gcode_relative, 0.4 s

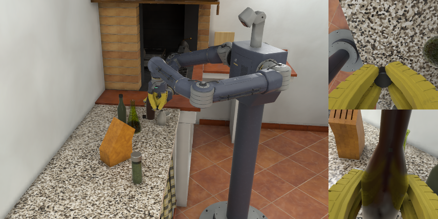R 577 -204 149, 90 36 -25, 37 -93 -1, 48. L 572 -58 196, -1 0 -100, 80 -60 -1, 7. Camera 1109 1441 932, -32 -85 -42, -93 36 0

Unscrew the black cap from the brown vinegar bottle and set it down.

T1 G91 G1 X-9.7 Y-85.6 Z4.9 A-0.1 B-0.3 C1.9 S38.5
T2 G91 G1 X11.6 Y16.1 Z-40.6 A-0.1 B-0.1 C-14.6 S0.6
